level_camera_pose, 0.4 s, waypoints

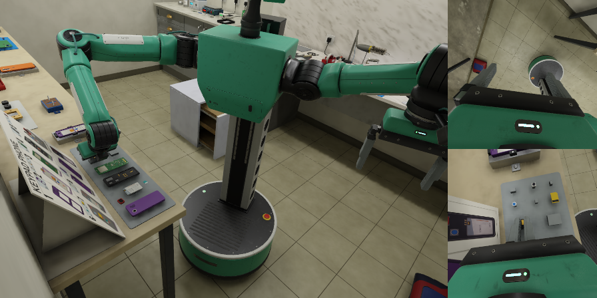R -407 632 785, -44 77 47, 73 0 69, 8. L 367 331 422, 0 100 0, -90 0 43, 110. Base. Camera 1521, 5 58 81, 100 -9 0
R398658446456577547573500569008 L592583355500600500410500543110 B500500500

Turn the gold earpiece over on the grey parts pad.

R400657447456577547573500568008
